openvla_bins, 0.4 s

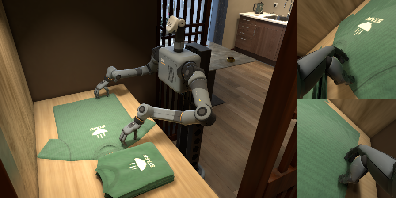R -377 -23 1867, 0 86 50, -90 22 -37, 57, tips 17 10 124, 27 83 125, 6 84 125, -16 84 121. L -118 250 1399, 0 87 50, 90 -22 37, 57, tips 17 -10 124, 27 -83 125, 6 -84 124, -16 -84 121. Base. Camera 935, -1 -86 -50

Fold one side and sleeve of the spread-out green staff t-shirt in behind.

128 130 129 128 128 128 152 128 128 128 128 128 128 128 128 128 128 128 128 128 127 128 129 128 128 149 128 127 128 128 128 128 128 129 128 128 128 128 128 128 128
